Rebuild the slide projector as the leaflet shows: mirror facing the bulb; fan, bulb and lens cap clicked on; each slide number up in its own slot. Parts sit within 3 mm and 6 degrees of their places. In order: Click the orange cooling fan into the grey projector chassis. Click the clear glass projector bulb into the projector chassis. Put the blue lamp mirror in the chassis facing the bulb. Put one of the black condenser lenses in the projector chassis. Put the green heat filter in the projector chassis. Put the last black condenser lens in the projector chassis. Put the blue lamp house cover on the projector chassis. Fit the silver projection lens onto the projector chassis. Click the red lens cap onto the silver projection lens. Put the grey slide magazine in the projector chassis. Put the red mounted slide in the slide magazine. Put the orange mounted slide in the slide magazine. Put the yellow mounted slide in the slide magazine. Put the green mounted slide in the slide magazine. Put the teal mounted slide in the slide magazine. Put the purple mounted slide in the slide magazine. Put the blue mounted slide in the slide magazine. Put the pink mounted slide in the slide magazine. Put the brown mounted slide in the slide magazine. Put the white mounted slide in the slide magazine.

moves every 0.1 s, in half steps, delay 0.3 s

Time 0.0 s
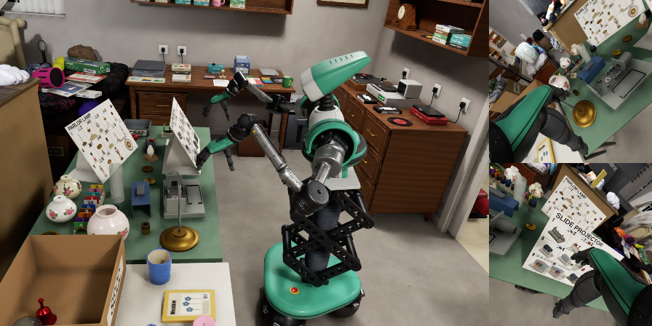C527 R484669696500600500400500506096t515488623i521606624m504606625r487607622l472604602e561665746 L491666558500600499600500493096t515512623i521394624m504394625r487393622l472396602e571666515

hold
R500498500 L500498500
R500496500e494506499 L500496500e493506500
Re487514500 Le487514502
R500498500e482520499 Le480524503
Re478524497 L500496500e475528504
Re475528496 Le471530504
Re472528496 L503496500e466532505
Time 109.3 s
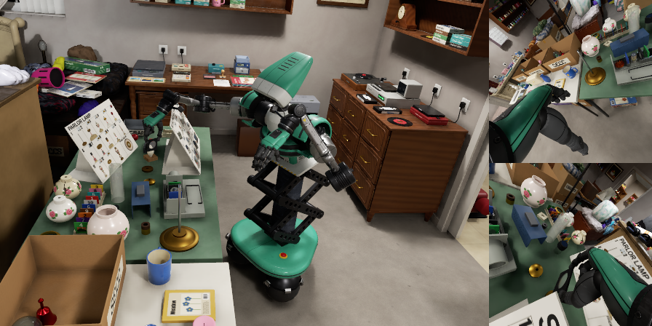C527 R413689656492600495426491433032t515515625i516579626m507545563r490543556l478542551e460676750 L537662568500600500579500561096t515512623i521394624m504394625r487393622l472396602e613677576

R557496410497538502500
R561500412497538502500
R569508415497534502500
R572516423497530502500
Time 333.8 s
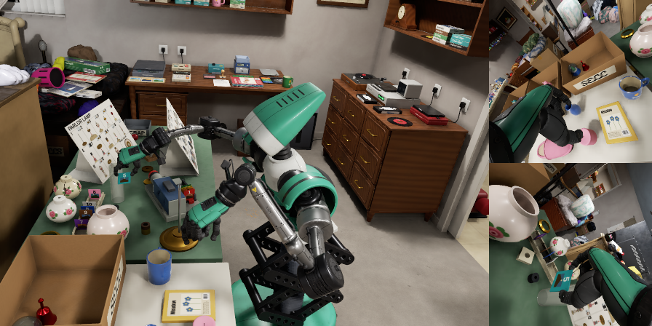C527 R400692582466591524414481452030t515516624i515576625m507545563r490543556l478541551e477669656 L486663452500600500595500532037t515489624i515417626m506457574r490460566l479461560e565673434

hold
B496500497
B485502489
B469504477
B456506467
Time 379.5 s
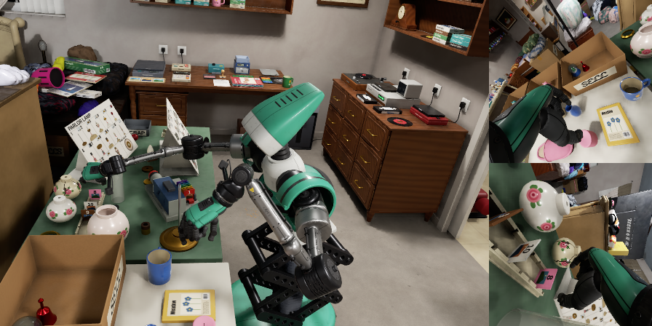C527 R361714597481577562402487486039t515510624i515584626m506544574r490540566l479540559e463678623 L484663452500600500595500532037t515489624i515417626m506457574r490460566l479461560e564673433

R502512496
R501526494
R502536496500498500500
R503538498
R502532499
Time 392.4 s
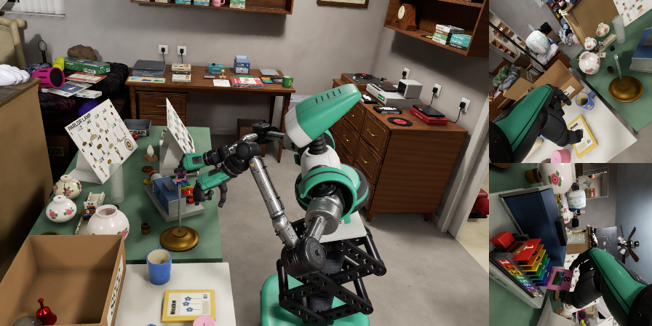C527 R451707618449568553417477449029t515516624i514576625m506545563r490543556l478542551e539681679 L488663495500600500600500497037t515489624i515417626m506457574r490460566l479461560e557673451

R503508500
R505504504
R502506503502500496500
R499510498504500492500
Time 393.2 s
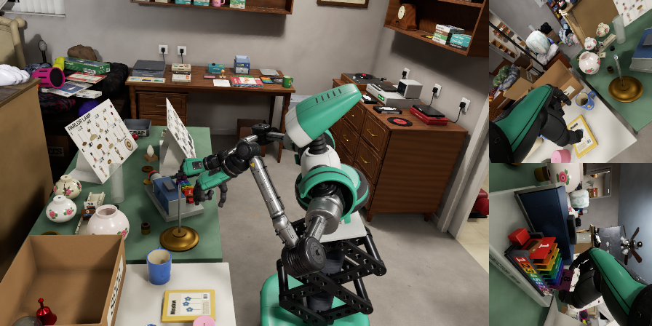C527 R451713618451568554417481448029t515516624i514576625m506545563r490543556l478542551e539682678 L489663495500600500600500497037t515489624i515417626m506457574r490460566l479461560e557673451

R500512500
R500508500502500499500
hold
hold
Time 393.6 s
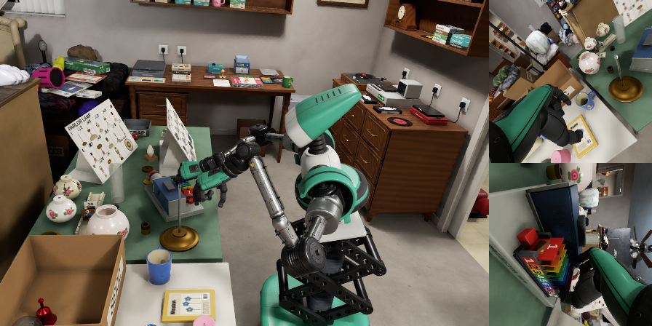C527 R450717618456569557415489448029t515516624i514576625m506545563r490543556l478542551e537683676 L488663495500600500600500497037t515489624i515417626m506457574r490460566l479461560e557673451

hold
Rt500506499i501493499
R501498502t499500500i500499500
Rt500499500i500501500
Rt500498500i500501500
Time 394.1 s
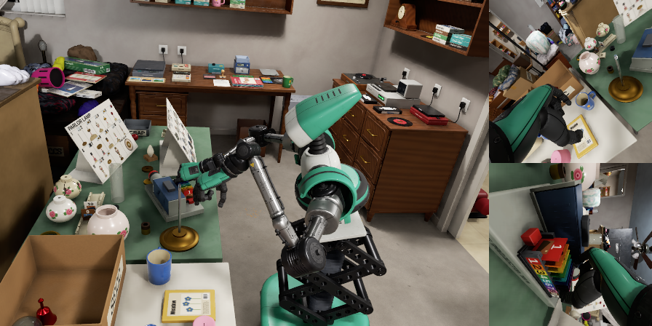C527 R450718618456569557415490448029t515516624i514576625m506545563r490543556l478542551e537683676 L488663495500600500600500497037t515489624i515417626m506457574r490460566l479461560e557673451

Rt500498500i500502500
Rt500498500
Rt500499500
Ri500501500m500500501r500499501l500500501
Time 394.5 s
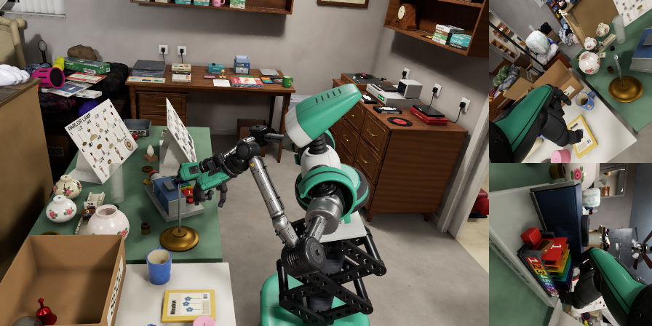C527 R450718618456569557415490448033t515514624i514579625m506545563r490543556l478542551e537683676 L488663495500600500600500497037t515489624i515417626m506457574r490460566l479461560e557673451

Rm500499505r500498504l501498503
Rm500499505
R501490502m500499504r500499504l501499503
R501474502m500500502
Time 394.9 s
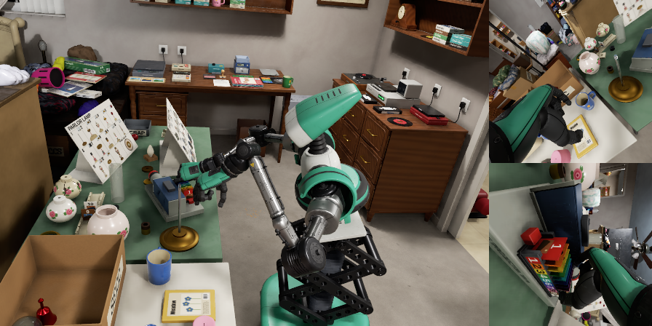C527 R450718618456569557415490448034t515513624i514580625m506544565r490542557l478541552e537683676 L488663495500600500600500497037t515489624i515417626m506457574r490460566l479461560e557673451

R498454501499502498500i501500500m500500503r500500502l500500502
R495438506497504500500m500500504r500499503l500499503e494472502
R486430521492508499500t501497500i501503500m500500504r500499503e496468505
R471428542484516499500t500497500i500503500m500500503r500499503l501499502e500472507
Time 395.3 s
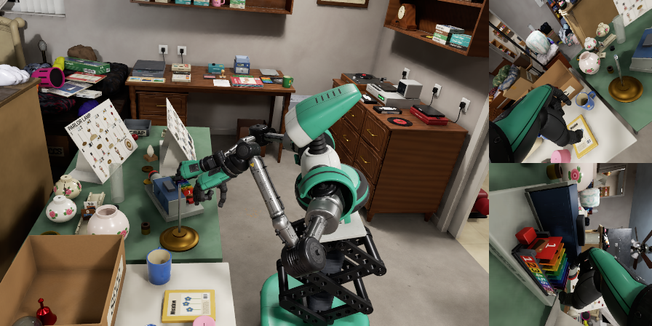C527 R450712618456569557415490448034t515513624i514580625m506544569r490541561l479540555e537681676 L488663495500600500600500497037t515489624i515417626m506457574r490460566l479461560e557673451

R462428556479520498500r500500502l500500502e502474506
R461424562476522498500m500500501r500500502
R467426560477522500500l500500501
R474434552480520500500
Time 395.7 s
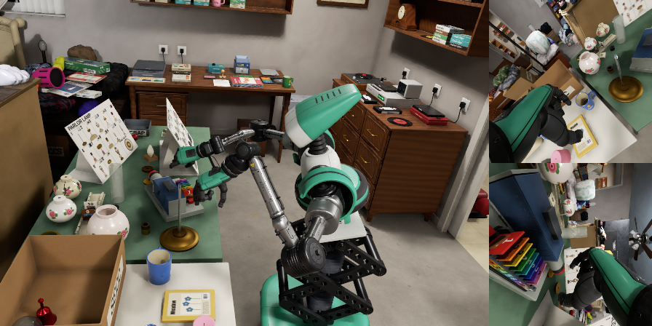C527 R445698626463576554410486458038t515511624i515583625m506543573r490540565l479539558e536675677 L488663495500600500600500497037t515489624i515417626m506457574r490460566l479461560e557673451

R480448540484516499500
R486462528490512500500
R493478518494508499500
hold
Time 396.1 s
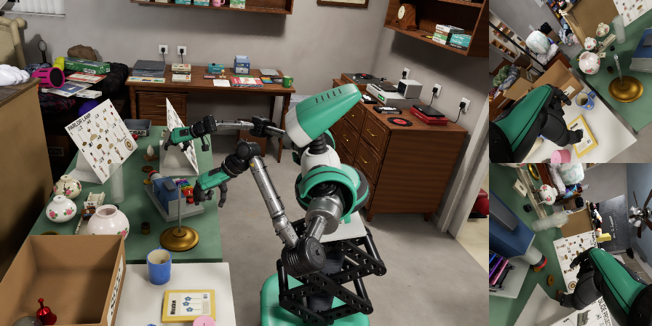C527 R440684636471584546405481474038t515510624i515583625m506543574r490540566l478539559e536671678 L488663495500600500600500497037t515489624i515417626m506457574r490460566l479461560e557673451

hold
hold
B501500503
B504500513
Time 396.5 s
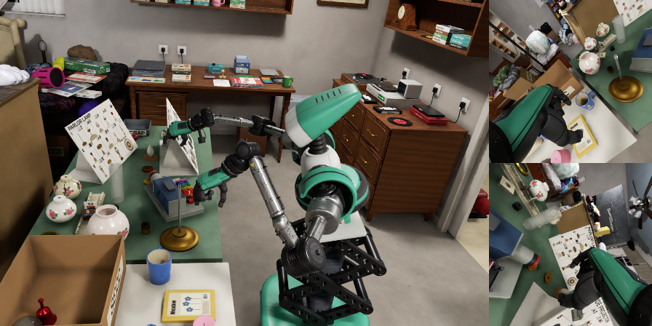C527 R439682639473585545404481478038t515510624i515583625m506543574r490540566l478539559e536670677 L488663495500600500600500497037t515489624i515417626m506457574r490460566l479461560e557673451

B509500528
B515500542
R498502497500500500500 B519501554
B521501564
R499498498 B523501571
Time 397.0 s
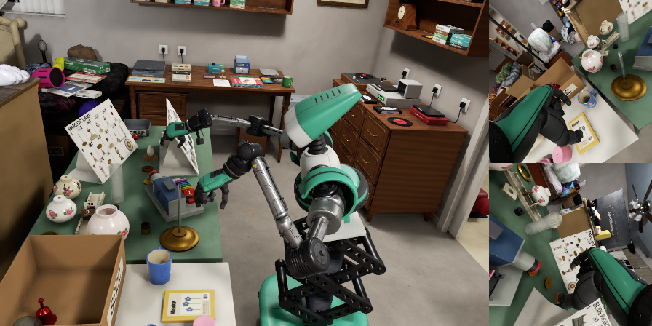C527 R435681632470585544405481474038t515510624i515583625m506543574r490540566l478539559e530670674 L490663491500600500600500501037t515489624i515417626m506457574r490460566l479461560e560673449

B525501575
B525501575
B524501571
B522501564
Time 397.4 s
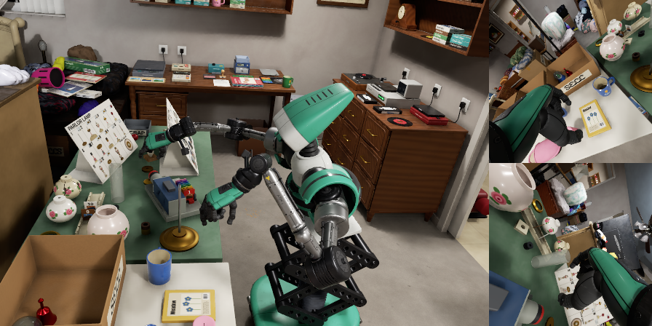C527 R416681593462585537413481455038t515510624i515583625m506543574r490540566l478539559e497670652 L499663467500600500598500522037t515489624i515417626m506457574r490460566l479461560e579673439

B518501555
B514501544
B510500529
B505500514
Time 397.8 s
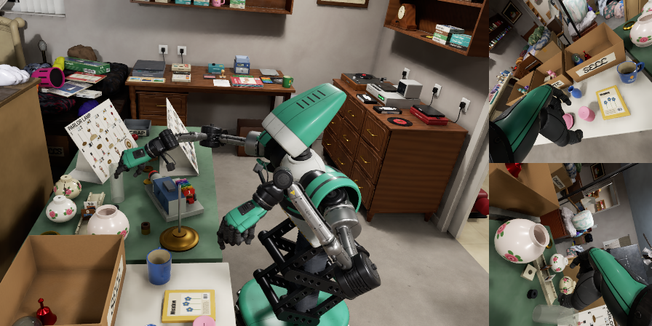C527 R405682553456585529424481438038t515510624i515583625m506543574r490540566l478539559e474670628 L513663446500600500591500541037t515489624i515417626m506457574r490460566l479461560e596673435

hold
R502498503
hold
hold
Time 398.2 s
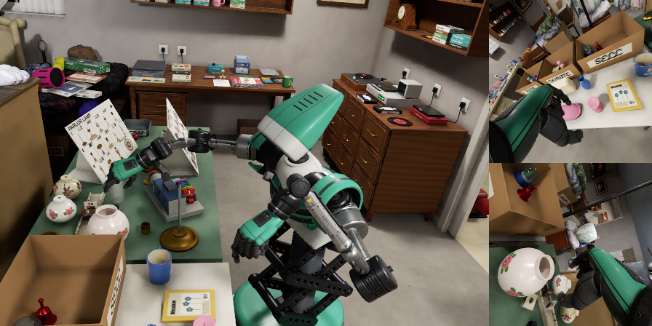C527 R404682538454585525428481433038t515510624i515583625m506543574r490540566l478539559e469670620 L519663439500600500588500548037t515489624i515417626m506457574r490460566l479461560e601673434

hold
hold
hold
hold
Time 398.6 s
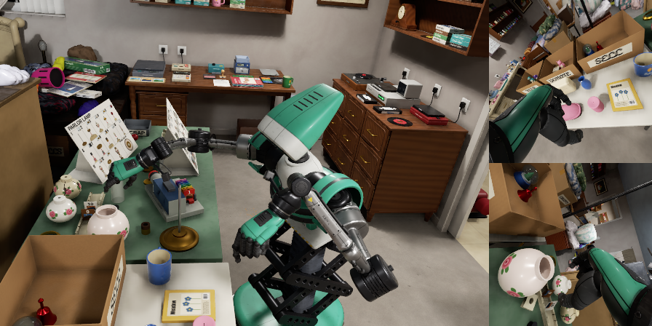C527 R404682538454585525429481433038t515510624i515583625m506543574r490540566l478539559e469670620 L519663439500600500588500548037t515489624i515417626m506457574r490460566l479461560e600673434

hold
R486510508496506498500
R473522518491510494500
R456536528484516489500
R444546535480522487500
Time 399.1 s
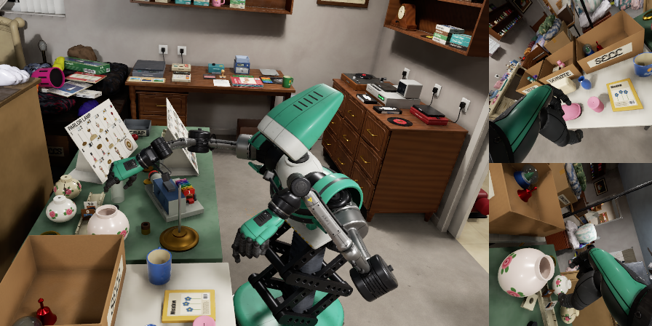C527 R404682538454585525428481433038t515510624i515583625m506543574r490540566l478539559e469670620 L519663439500600500588500548037t515489624i515417626m506457574r490460566l479461560e600673434

R438552537479524488500
R438552537479524488500
R437552540478524487500
R437552540479524486500
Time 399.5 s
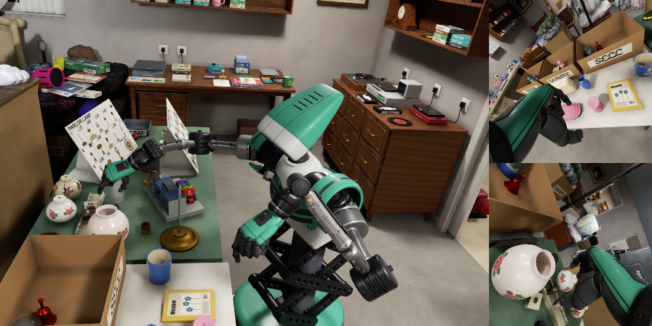C527 R394690544464591520418480446038t515510624i515583625m506543574r490540566l478539559e469674621 L519663439500600500588500548037t515489624i515417626m506457574r490460566l479461560e600673434

R437552540480524487500
R440552537479524488500
R443548538480524490500
R448544534483522490500e497500472
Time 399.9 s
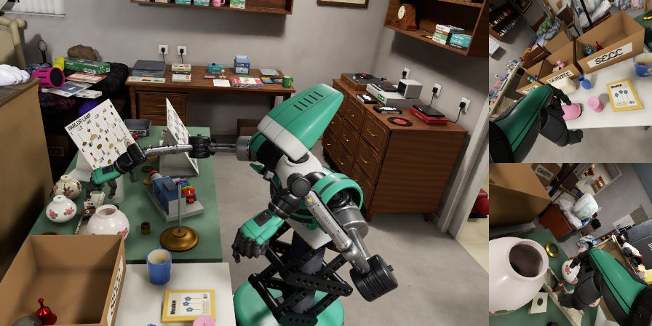C527 R381702552477597511408482464038t515510624i515583625m506543574r490540566l478539559e469678619 L519663439500600500588500548037t515489624i515417626m506457574r490460566l479461560e600673434

R461532524487516492500
R474518515490510497500
R488510507494506499500
hold
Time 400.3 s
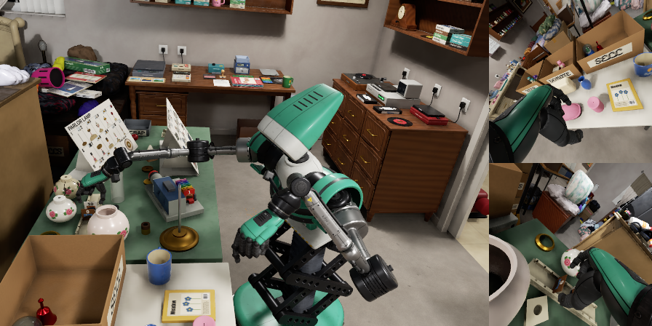C527 R371711558486599501403486480038t515510624i515583625m506543574r490540566l478539559e469679614 L519663439500600500588500548037t515489624i515417626m506457574r490460566l479461560e600673434

hold
hold
hold
hold
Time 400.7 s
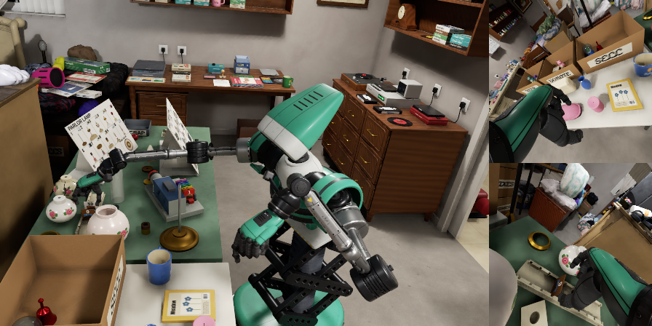C527 R367714560488599497402488486038t515510624i515583625m506543574r490540566l478539559e469679612 L519663439500600500588500548037t515489624i515417626m506457574r490460566l479461560e601673434

hold
R496510505494498499500
R494522509489498498500
R497534510
R499536506494500499500
R500530503
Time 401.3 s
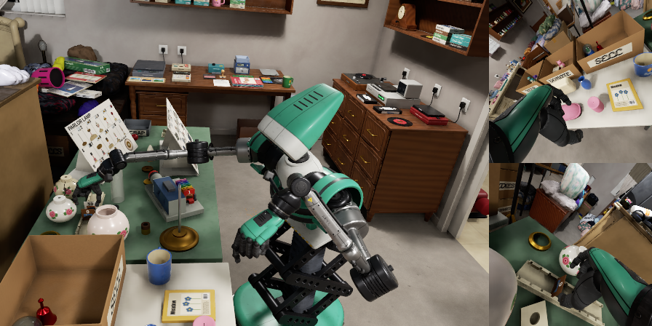C527 R367716561488599493402487486038t515510624i515583625m506543574r490540566l478539559e469680612 L519663439500600500588500548037t515489624i515417626m506457574r490460566l479461560e601673434

R500520500
R502510499
hold
hold
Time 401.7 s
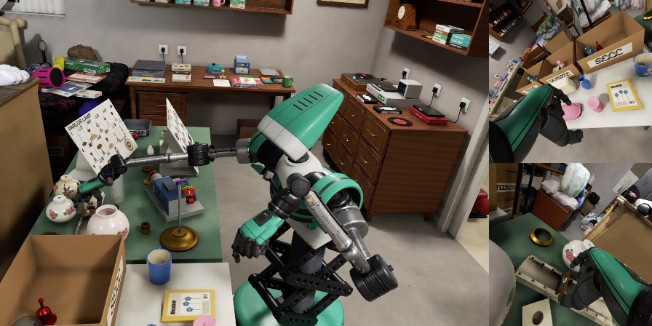C527 R366723562489599491402488486038t515510624i515583625m506543574r490540566l478539559e469683613 L519663439500600500588500548037t515489624i515417626m506457574r490460566l479461560e600673434

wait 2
R500498503
Rt500503500i500497500
Rt500505500i500495500
Rt500505500i500495500
Rt500504500i500495500
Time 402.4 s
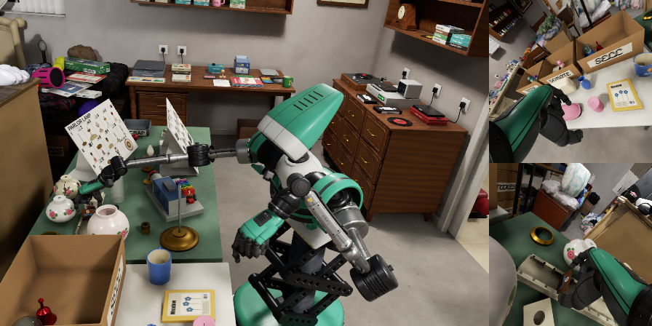C527 R366723562489599491402487486038t515510624i515583625m506543574r490540566l478539559e470683613 L519663439500600500588500548037t515489624i515417626m506457574r490460566l479461560e600673434

Rt500504500i500495500
Rt500501500i500498500
Rt501505500i501495500m500500499r500500499l500500499
Rt501510499i501490499m500500497r500500497l501500497
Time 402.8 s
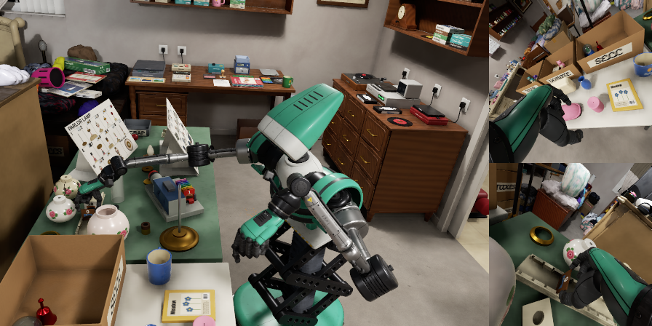C527 R366723562489599491402487486031t515515624i515578625m506543574r490540566l478539559e470683613 L519663439500600500588500548037t515489624i515417626m506457574r490460566l479461560e600673434

Rt501511499i501489498
Rt501513499i501487498m500500497r500500497l501501497
Rt501513498m500500497r500500497l501501497
Rm500500497r500500497
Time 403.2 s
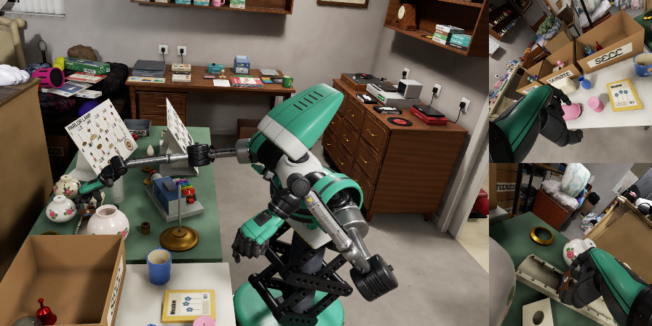C527 R366723562489599491402487486029t515516624i515576626m506544572r490540564l479539558e470683613 L519663439500600500588500548037t515489624i515417626m506457574r490460566l479461560e600673434

Rm500500497r500500497l500500498
R500496500
R500480500m500500497r500501497l500500498
R501460502
